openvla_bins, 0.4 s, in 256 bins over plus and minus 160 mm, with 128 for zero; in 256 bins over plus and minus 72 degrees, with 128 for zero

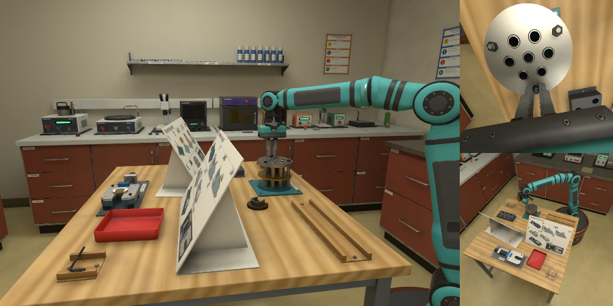R 177 4 1188, 0 97 23, -99 4 -16, 12. Base. Camera 1262, 0 -97 -23

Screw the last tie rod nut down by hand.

128 129 128 128 208 147 0 128 128 128
